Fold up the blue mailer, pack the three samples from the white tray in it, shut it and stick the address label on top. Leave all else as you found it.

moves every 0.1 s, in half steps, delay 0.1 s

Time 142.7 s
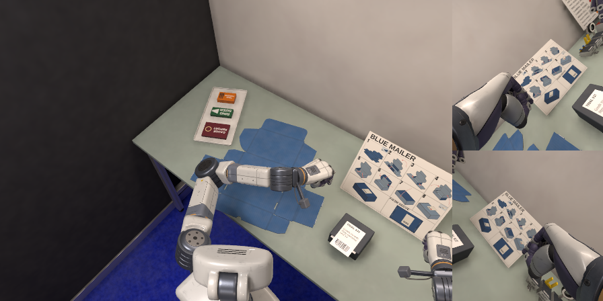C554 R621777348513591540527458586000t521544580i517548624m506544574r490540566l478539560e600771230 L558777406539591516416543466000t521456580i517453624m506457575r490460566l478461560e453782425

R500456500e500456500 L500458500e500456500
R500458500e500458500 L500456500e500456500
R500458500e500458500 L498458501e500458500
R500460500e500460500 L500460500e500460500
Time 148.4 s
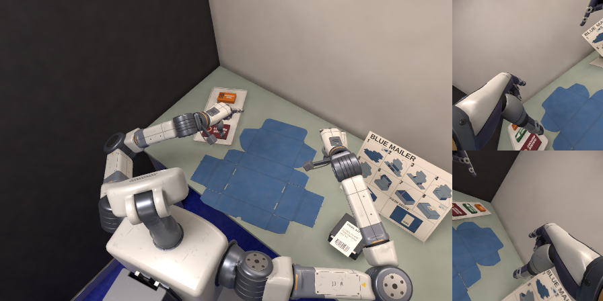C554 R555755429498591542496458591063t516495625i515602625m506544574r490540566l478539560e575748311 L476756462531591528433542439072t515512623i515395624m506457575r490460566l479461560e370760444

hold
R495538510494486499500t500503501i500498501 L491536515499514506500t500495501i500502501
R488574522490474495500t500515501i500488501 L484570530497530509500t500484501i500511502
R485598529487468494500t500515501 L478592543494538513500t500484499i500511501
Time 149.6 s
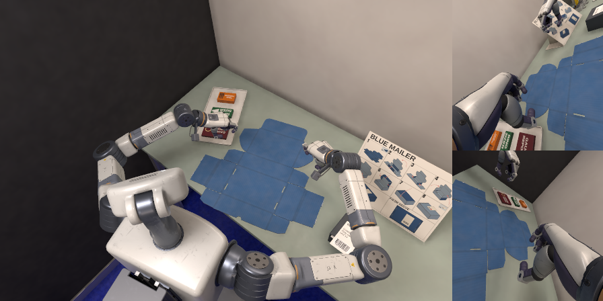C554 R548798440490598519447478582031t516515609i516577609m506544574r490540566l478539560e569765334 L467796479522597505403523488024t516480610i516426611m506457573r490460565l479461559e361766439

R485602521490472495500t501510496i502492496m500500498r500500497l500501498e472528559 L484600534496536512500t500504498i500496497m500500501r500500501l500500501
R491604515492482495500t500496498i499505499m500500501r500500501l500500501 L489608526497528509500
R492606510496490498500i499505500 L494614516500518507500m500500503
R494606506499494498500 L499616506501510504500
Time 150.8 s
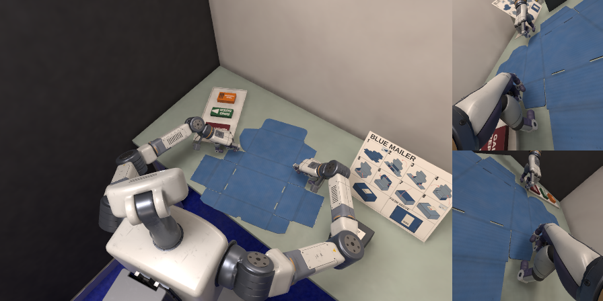C554 R545836445491599511432486572029t516516607i516578607m506544574r490540566l479539560e558778345 L464835485514599498402514512029t516484607i516422608m506457574r490460566l478461560e376778437

R493526504 L514526496
R493508507 L512508497
R490502507 L510502493
R489500505 L511502495
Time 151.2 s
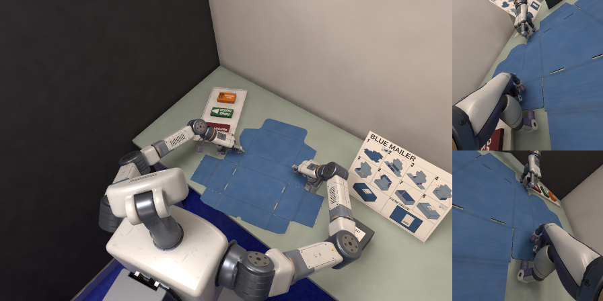C554 R543839445491599511432486572029t516516607i516578607m506544574r490540566l479539560e557779346 L466839484514599498402514511029t515484607i516422608m506457574r490460566l478461560e378780437

R492496505 L509498496
R493492504 L508492497
R493484504 L507486496t501499499
R493478504 L507478496
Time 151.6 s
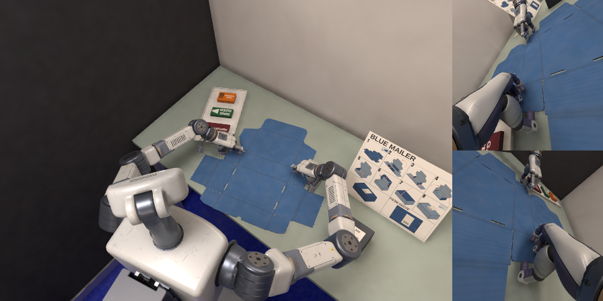C554 R543839446491599510432486572031t515515607i516578607m506544574r490540566l479539560e557779346 L467839484513599498402513512031t515486608i516422608m506457574r490460566l478461560e378779437

R489468505500500500500 L510468493t502498498
R484460508t501502499 L516458492t502497498
R473452513 L527452487
R462450518t502503499e508478512 L539450479
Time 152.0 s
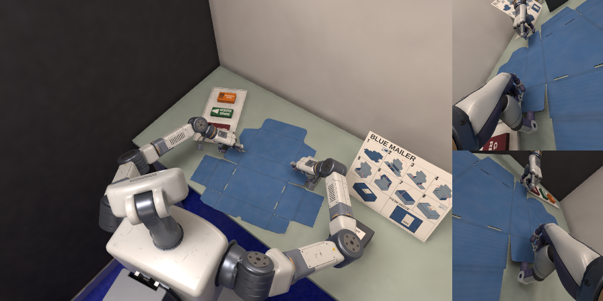C554 R542833446491599510432487572031t515514608i516578607m506544574r490540566l479539560e558777346 L468833484513599499402513512031t515485607i516422608m506457574r490460566l478461560e377778438

R446460528 L555460471
R435478533 L566478466t502497499
R426496536t502503499 L576494463t502497499e538500507
R427512538499502503500 L575512465497498499500e538504504
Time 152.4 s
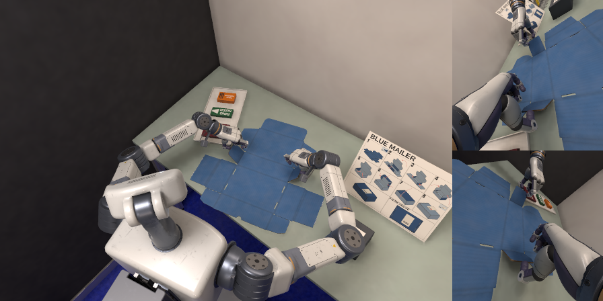C554 R532822451492599511432486572029t515517606i516578607m506544574r490540566l479539560e558773351 L477822478514599499402514512028t515482606i516422608m506457574r490460566l478461560e382774440

R440526536499516503500 L565526475497484499500t503501500
R461536532498530501500t502497501 L549534487499470498500t502504501
R471526526501540502500t501498500 L539524491501460497500t501503501
R475526516503542501500t500498500 L528526491502458499500
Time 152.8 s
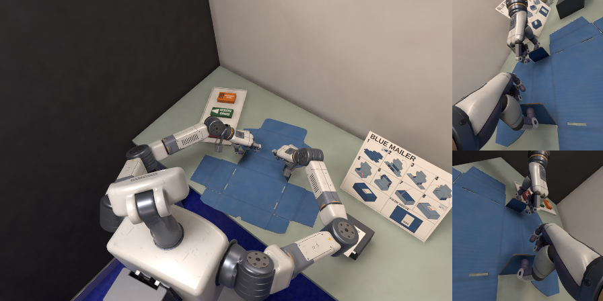C554 R522826457492599510440487579028t517518606i516578607m506544574r490540566l479539560e556775354 L488826475513599499401513502027t518482606i516422608m506457574r490460566l478461560e385776440

R484534513503542501500 L518532495502458499500t499502500
R493540514502540499500t499498500 L516540502502460499500t499502500
R496544512500536500500 L512546504500464500500
R497540509500530500500 L509542503500470500500t499501500
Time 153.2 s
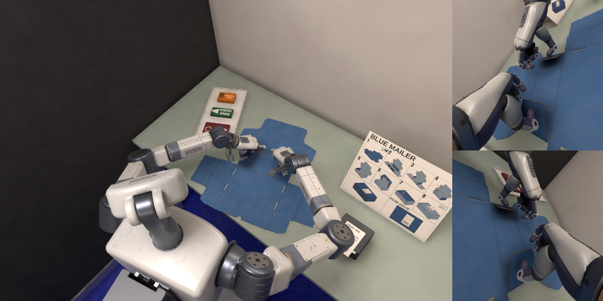C554 R519832460495599513464486592029t517517607i516578607m506544574r490540566l479539560e553779354 L492832474513599504404514474030t517484607i516422608m506457574r490460566l478461560e387779438

R498526504500518500500t499499500 L503526501500482500500
R500508500502504499500 L500506500502496499500
R502480496502486499500 L494480499500514500500t499500500
R507456493500470500500 L491458501500530500500
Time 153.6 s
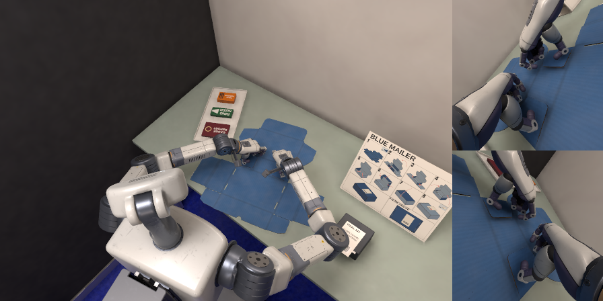C554 R518837461497599513476486596030t516516607i516578607m506544574r490540566l479539560e551782354 L494837474513599505408514462030t516484607i516422608m506457574r490460566l478461560e388782436

R511446488500460500500 L484446501500540500500
R515454483500458500500 L478454503500542500500
R524464478500458500500 L468462506500542500500
R531468475498458501500 L461470509500542500500t501500500
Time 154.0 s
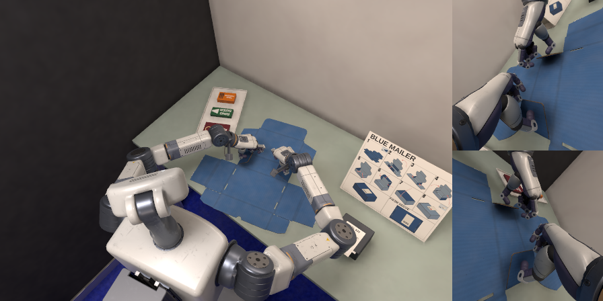C554 R521827458494599512452486587030t516516607i516578607m506544574r490540566l479539560e556775353 L490827474514599502402514487030t515484607i516422608m506457574r490460566l478461560e384775440

R538478463498458501500t500501500 L447480510499542498500
R542486451500458500500 L434486505497542499500
R536494434500458500500 L424492490498542501500
R523494421498460501500e525490458 L424492468500540500500
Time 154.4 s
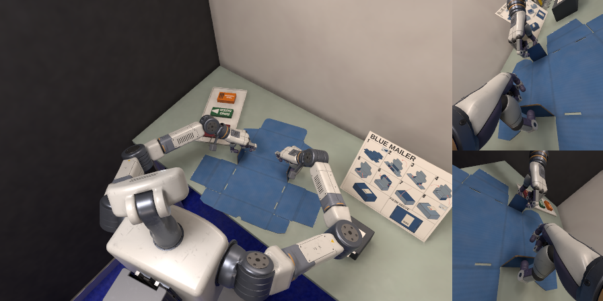C554 R528823450491599510429486569029t516516607i516578607m506544574r490540566l479539560e559773349 L479823475514599498402514516030t516484607i516422608m506457574r490460566l478461560e379774440

R506498403498466501500e530492440 L420500447500534500500
R493504390500472500500e532494424 L417506427500528500500
R480512384500480500500 L420514414498520501500
R471516385498488501500 L426516408498512501500e410492468
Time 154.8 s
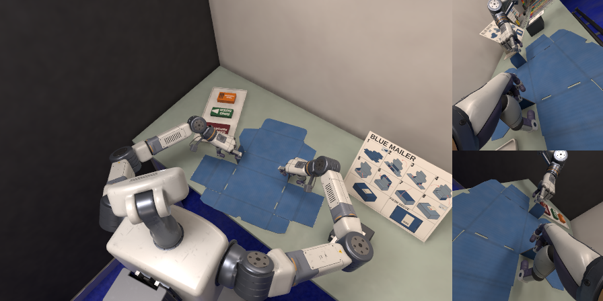C554 R529823431489599508416486552029t516516607i516578607m506544574r490540566l479539560e565772335 L463824464514599495408514537030t516484607i516422608m506457574r490460566l478461560e364774436

R466520386498492501500 L429520405498508501500
R465520387498494501500 L429520405498506501500
R466520389498494501500 L429520405498506501500
R469522394498494501500 L432522410498506501500
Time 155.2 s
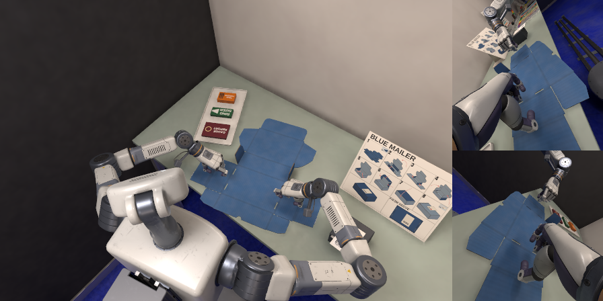C554 R522827408488599507413486547029t516516607i516578607m506544574r490540566l479539560e569770316 L449827445513599494410514542030t516484607i516422608m506457574r490460566l478461560e346771428

R475536418 L450536430
R484548446500496500500e500494467 L469548456500504500500
R492540477 L485538481
hold
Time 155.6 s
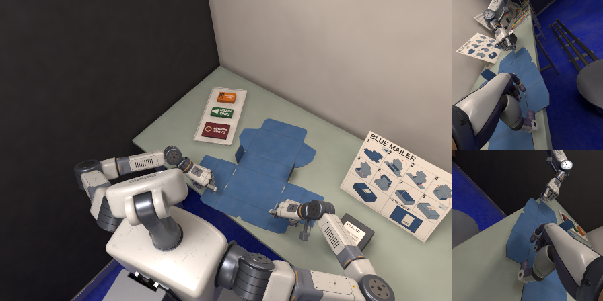C554 R518834393488599507412486545029t516516607i516578607m506544574r490540566l479539560e569768307 L439834433513599494412514545030t516484607i516422608m506457574r490460566l478461560e339771423

hold
L500500500
hold
R502510503 L504510502
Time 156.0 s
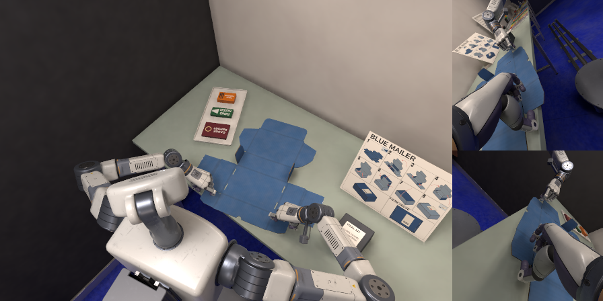C554 R518835393488599507411486544029t516516607i516578607m506544574r490540566l479539560e569769307 L439835433513599494412514545030t516484607i516422608m506457574r490460566l478461560e339771423

R502526511 L510526505498500501500
R500530514 L513530506
R496518512 L513518501
R493504507 L511504498
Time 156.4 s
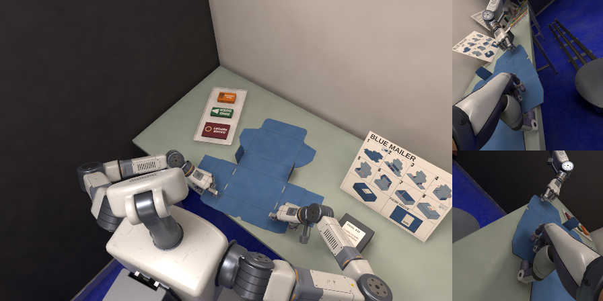C554 R518839395488599506412486545029t516517607i516578607m506544574r490540566l479539560e568771310 L441839434512599493412514545030t516484607i516422608m506457574r490460566l478461560e342773423

R489502505t500499500 L512502492
R489498505 L511500495
R492494503 L507496496
R494490502 L505490497t499498500
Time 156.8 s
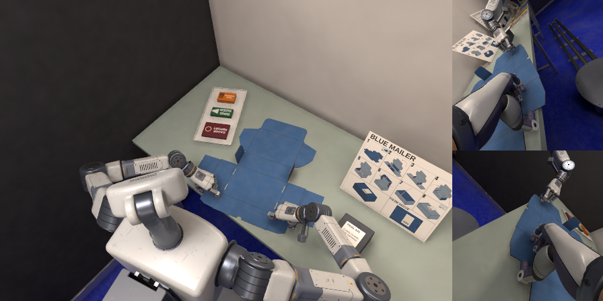C554 R517839396488599506411487545031t516515607i516578607m506544574r490540566l479539560e568772310 L442839433512599494411513545032t517486607i516422608m506457574r490460566l478461560e343774424

R494484502 L505484497t499497499
R492476503t499502499 L507476496
R489468505t499503499 L510468493t499496498
R481458508 L518458491e503484512
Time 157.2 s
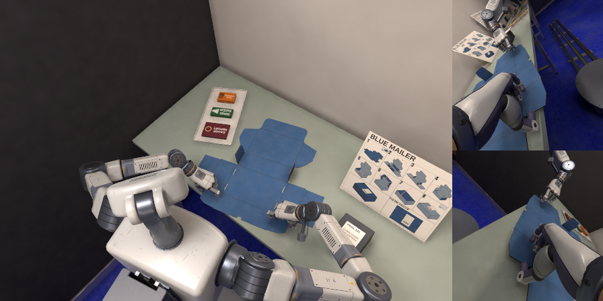C554 R516836396488599506411487545032t516514608i516578607m506544574r490540566l479539560e569770310 L443836433512599494411513545032t516486608i516422608m506457574r490460566l478461560e342772424

R471452514t499504498 L529450486
R461454521499506503500t499505497 L540454481499494498500t498495498
R451466527499516503500t499505497 L552466478499484498500t498495498
R456478531500526500500t500501499 L551478483500474500500t500501500
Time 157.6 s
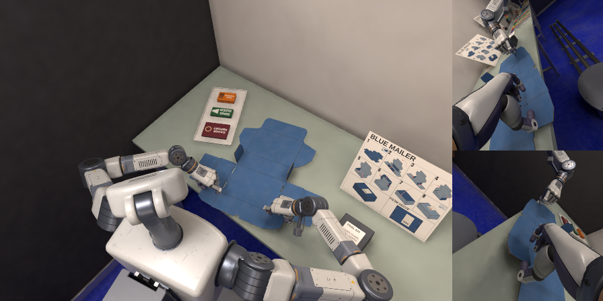C554 R512828398488599506412486546029t516517606i516578607m506544574r490540566l479539560e569769312 L447828430512599494411514543028t516483607i516422608m506457574r490460566l478461560e344771426

R456484531500534500500t500498501 L551484483500466500500
R457488530500538500500 L550488484500462500500
R461492528500540500500t500498501 L548494486500460500500
R464502528502540499500 L545502488502460499500
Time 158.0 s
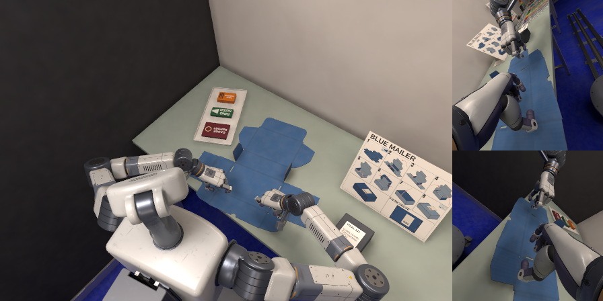C554 R502824405490599509426487566029t516517607i516578607m506544574r490540566l479539560e567773317 L458824427513599497403513520029t516483607i516422608m506457574r490460566l478461560e349775428

R468512528502540499500 L541510490502460499500
R472520523500540500500 L536518493500460500500
R480526520500540500500 L530528495500460500500
R485534517500540500500 L522534497500460500500
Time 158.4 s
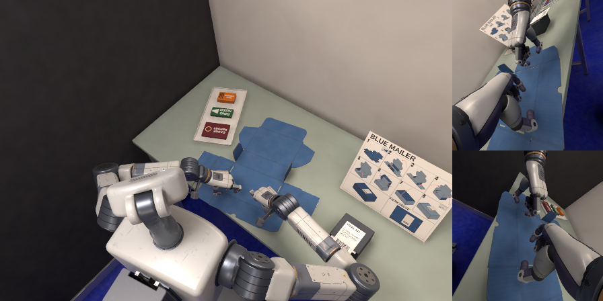C554 R497826410492599511444487582029t516516607i516578607m506544574r490540566l479539560e563780319 L465826425513599500401513497029t516483607i516422608m506457574r490460566l478461560e353781425

R490538514502540499500 L514538500502460499500
R495540510502538499500 L509540503502462499500
R497540507502532499500 L507542503502468499500
R499534506502522499500e474530493 L506532501501478502500
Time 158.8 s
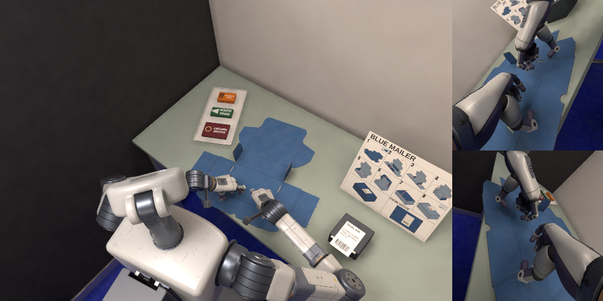C554 R494833413495599513468487594029t516516607i516578607m506544574r490540566l479539560e555791318 L469833426513599503406514470029t516483607i516422608m506457574r490460566l478461560e357792418

L504518499501488502500
R502492499500496500500 L500492500500504500500
R503464493500478500500 L494466499500522500500e487462535
R505450490500466500500 L487450502500534500500e479440552
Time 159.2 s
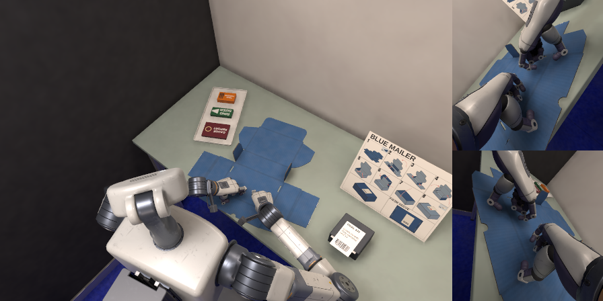C554 R494837414497599514476486596029t516516607i516578607m506544574r490540566l479539560e552794317 L470837426513599505409513462029t516483607i516422608m506457574r490460566l478461560e358796414

R511452488500462500500 L482452502500540500500
R515462483498460501500 L476462504500540500500
R525466479500460500500 L470466505500540500500
R531474475500460500500 L462474508498538501500
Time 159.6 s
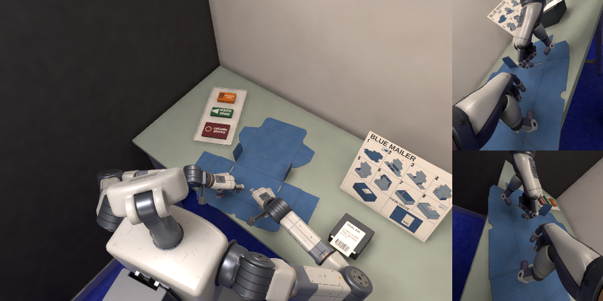C554 R497827410493599512450486585029t516516607i516578607m506544574r490540566l479539560e564779319 L466827426513599502402514489029t516483607i516422608m506457574r490460566l478461560e352781425

R536482472498462501500 L455482512498538501500
R544488472498462501500 L452488517497538499500
R550490475498462501500 L450490525499540498500
R561490480500462500500 L447490537499538498500
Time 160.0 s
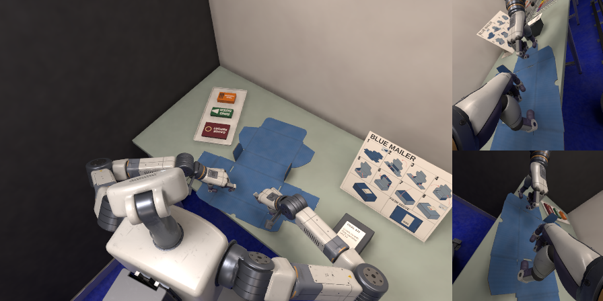C554 R503824405491599510432487572029t516516607i516578607m506544574r490540566l479539560e569771316 L458824428513599498402513512029t516483607i516422608m506457574r490460566l478461560e347773428

R572494486500462500500 L444494550500536500500
R586500497498470501500 L444500568500530500500
R601508508498480501500 L446510583498522501500
R606516517498488501500 L450516595498514501500
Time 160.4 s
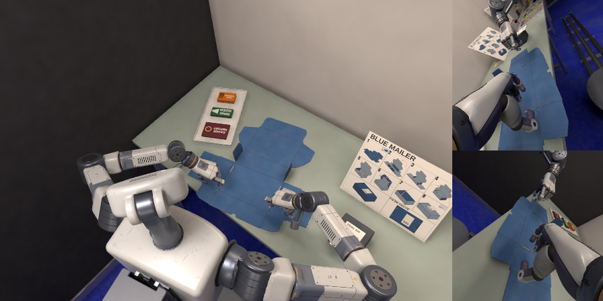C554 R517822402489599508416487553029t516516607i516578607m506544574r490540566l479539560e571765313 L447823437513599495407514535029t516483607i516422608m506457574r490460566l478461560e343766428

R608520520500490500500 L452520598500508500500
R606522520500492500500 L452522598500506500500
R605524518500492500500 L452524595500506500500
R585534517 L462534577500506500500e527508516
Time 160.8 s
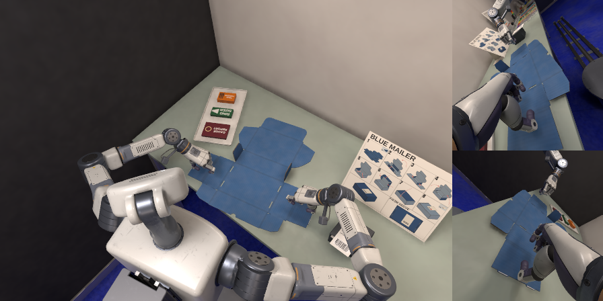C554 R541826406487599506413486547029t516516607i516578607m506544574r490540566l479539560e570766316 L436827459513599493410514542029t516483607i516422608m506457574r490460566l478461560e346768430

R553550511e493516526 L477550546
R524548504 L490550521501502502500
R507526500501498497500 L496528505
hold
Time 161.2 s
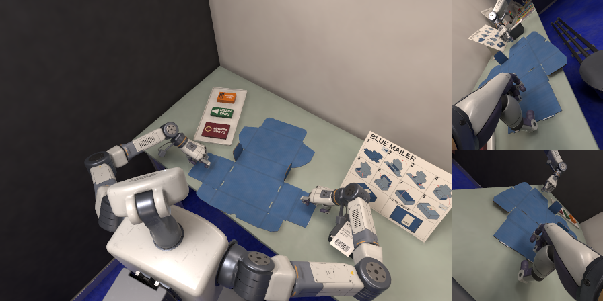C554 R550835408487599506412486545029t516516607i516578607m506544574r490540566l479539560e569769320 L432835468513599493411514544029t516483607i516422608m506457574r490460566l478461560e350770431

L499500498
R500500500
R493500497500502500500 L499498496
R457494482500504500500 L500490467500504500500
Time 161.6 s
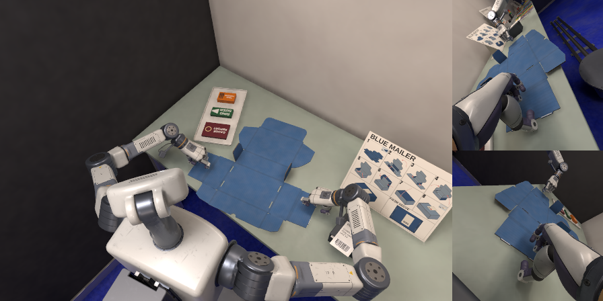C554 R550835408488599506411486544029t516516607i516578607m506544574r490540566l479539560e569769320 L432835467512599493411514544029t516483607i516422608m506457574r490460566l478461560e349770431

R418486465500506500500 L498482435500508500500
R392482455500506500500 L498482416500508500500
R391484457501506502500 L502488418499506498500
R398496464 L510502427498504497500
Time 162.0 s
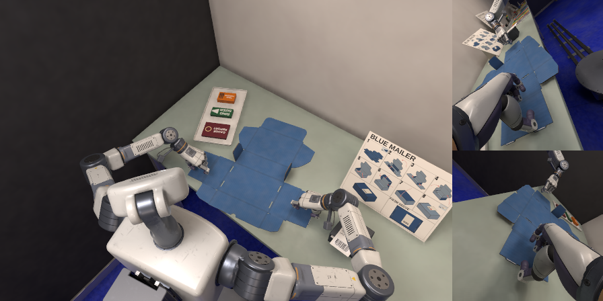C554 R534833402488599507413487548029t516516607i516578607m506544574r490540566l479539560e570767311 L432832455512599493413514548029t516483607i516422608m506457574r490460566l478461560e342768427

R409506471502502503500e499498484 L515510435
R418514477503502505500 L517514439498500497500
R425516480502502506500 L515512442498500497500
R448512486501500504500 L510508460498500497500
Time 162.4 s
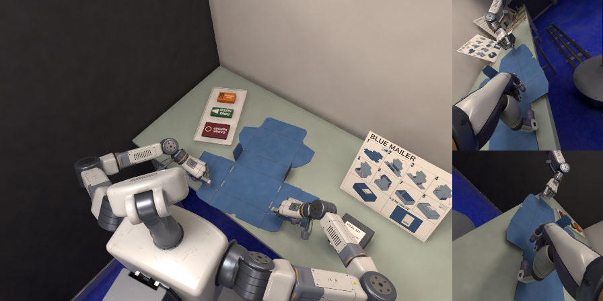C554 R518833397487599508414485549029t516516607i516578607m506544574r490540566l479539560e570767309 L434834443514599492414516549029t516483607i516422608m506457574r490460566l478461560e340768425

hold
hold
hold
hold
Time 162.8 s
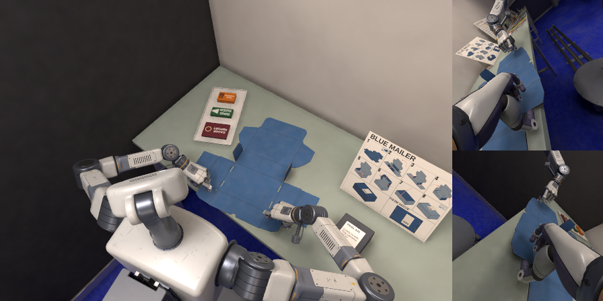C554 R512835395485599508415483549029t516516607i516578607m506544574r490540566l479539560e569768309 L435835438515598491414517549029t516483607i516422608m506457574r490460566l478461560e339769424

R498516501501500502500 L503516498499500498500
R497532502502500503500 L505530497498500497500
R493528504 L507528496
R493510507 L508512497
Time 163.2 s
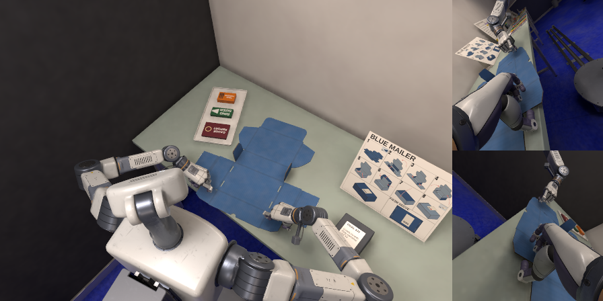C554 R511839395484598509415481549029t516516607i516578607m506544574r490540566l479539560e568771310 L436839438516598490415519549029t516483607i516422608m506457574r490460566l478461560e340771423

R490502507 L511502495
R490500507 L513500494
R488498508 L515498493
R487494509t500499500 L515494493
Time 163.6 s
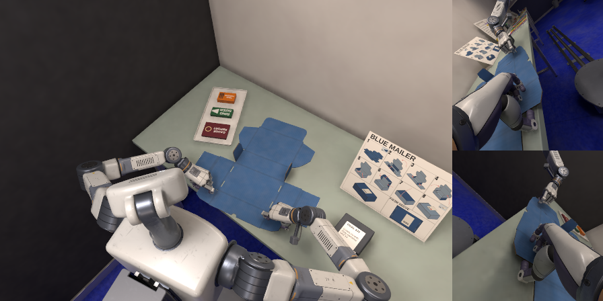C554 R510839396484598509415481549029t516516607i516578607m506544574r490540566l479539560e568772311 L438839437516598490415519549029t516484607i516422608m506457574r490460566l478461560e341772424

R485484507 L513484491e503492508
R485472507 L513472491t501501501
R482460509499500498500 L518462488501500502500
R477454515497502495500 L526454485502498503500
